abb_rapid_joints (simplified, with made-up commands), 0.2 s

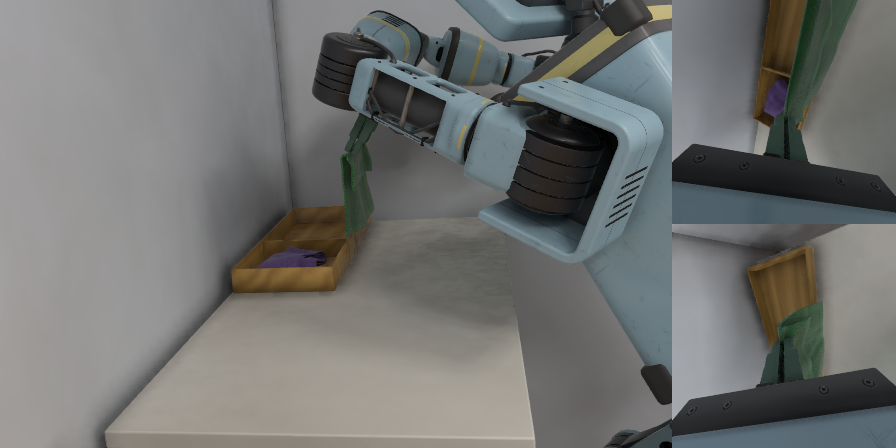R joints 131 30 -77 72 86 -78 99, 704 -166 1008, 43 27 -86, -73 -46 -51, 4. L joints 144 3 -93 77 81 -100 12, 593 4 1012, 44 26 -86, -73 -45 -51, 3. Torso joints 311. Base. Camera -311 1071 1206, 65 -72 -24, -75 -65 -8
T_ROB_R: MoveAbsJ [130.8,30.4,-76.7,71.5,85.8,-78.0,99.4], v10, fine, tool0;
T_ROB_R: g_MoveTo 3.8;
T_ROB_L: MoveAbsJ [144.4,2.6,-92.7,76.9,80.7,-100.4,11.9], v10, fine, tool0;
T_ROB_L: g_MoveTo 3.3;
Set_torso [311.0];
Set_base [0.0,0.0,0.0];

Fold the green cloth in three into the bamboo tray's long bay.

T_ROB_R: MoveAbsJ [130.5,30.0,-76.7,70.3,85.9,-77.8,98.5], v40, fine, tool0;
T_ROB_R: g_MoveTo 1.6;
T_ROB_L: MoveAbsJ [144.1,2.0,-93.0,75.6,80.5,-100.1,11.2], v30, fine, tool0;
T_ROB_L: g_MoveTo 2.6;
Set_base [9.0,-2.6,-0.1];
